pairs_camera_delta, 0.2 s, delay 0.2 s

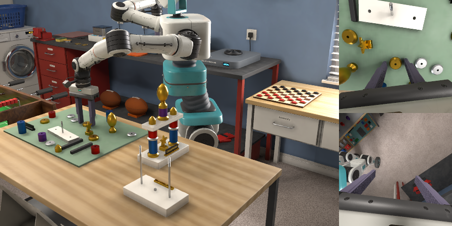R -71 -409 2249, 1 94 35, -8 -35 93, 128. L -366 39 1664, 1 94 35, -87 -16 46, 56. Base. Camera 1506, -1 -94 -35

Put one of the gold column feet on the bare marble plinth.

R: position x=+0 y=+0 z=+0 | L: position x=+0 y=+2 z=+1 rotation rx=+0.0 ry=+0.0 rz=+0.1 grip=-40 | base forward=+0 left=+0 turn_left=+0.0
